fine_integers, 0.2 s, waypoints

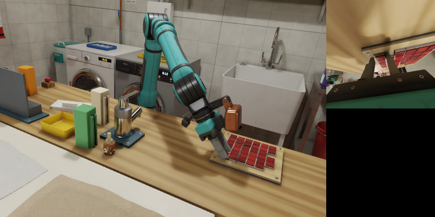R 703 464 29, 13 62 -77, -98 21 0, 33. Camera 1385 408 441, -89 -20 -40, -25 96 8
70325,46380,2921,-16028,19815,5723,3317

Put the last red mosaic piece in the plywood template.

70249,46338,4964,-15980,19839,5705,3317
